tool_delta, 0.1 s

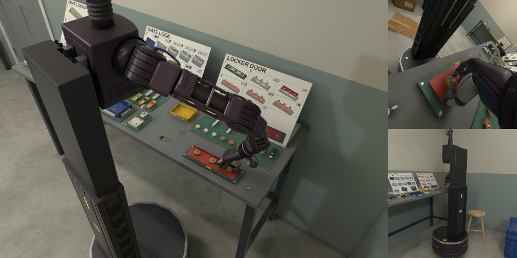R 145 984 809, -1 100 0, -97 -1 24, 20, tips 12 17 91, 15 62 92, 6 38 58, -8 35 51, -18 34 46. Base. Camera 1803, 0 68 73, 100 0 0

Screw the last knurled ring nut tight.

R500500500500500500499t501500500i499500500m500499504r500500503l501499502 B500500500
